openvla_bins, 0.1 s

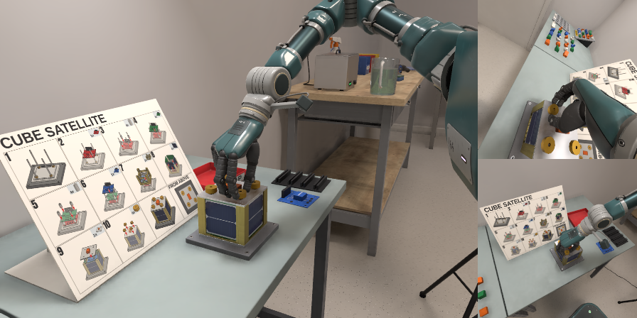R 1 59 760, 0 95 30, -67 23 -71, 25, tips 15 27 124, 23 66 125, 6 67 126, -10 41 61, -21 40 56. Base. Camera 420, -1 -95 -31

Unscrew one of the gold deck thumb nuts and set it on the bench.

128 128 127 128 140 131 66 128 128 128 128 128 128 128 128 128 128 128 128 128 128 128 128 128 128
